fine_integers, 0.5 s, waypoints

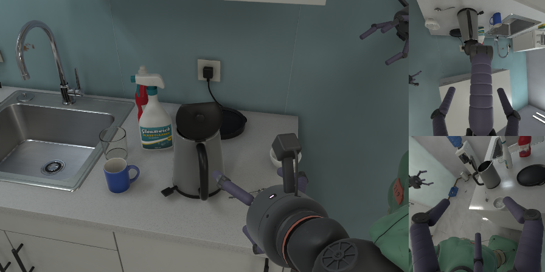R 290 -238 383, 75 52 -41, 55 -83 -6, 102. L 551 360 381, 46 -79 -42, 74 59 -31, 102. Camera 527 748 772, 18 -78 -60, -98 -22 -1
28982,-23765,38302,-22853,-6324,-14468,10195,55083,36030,38100,7221,19895,-8713,10200

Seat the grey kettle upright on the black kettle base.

28969,-23784,33142,-22852,-6307,-14472,10200,55068,36005,32880,7227,19900,-8711,10198
